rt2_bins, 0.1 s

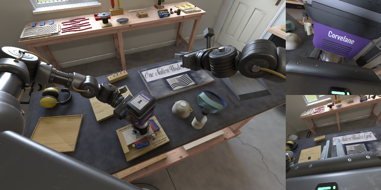R 654 49 332, 63 65 -42, 71 -70 0, 17. L 404 130 144, -21 -94 -26, -98 21 1, 61. Base. Head 20 50. Camera 124 26 669, 60 22 -77, 34 -94 0

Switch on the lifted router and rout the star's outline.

0 128 128 128 128 128 128 215 127 129 128 128 128 128 136 128 128 128 128 128
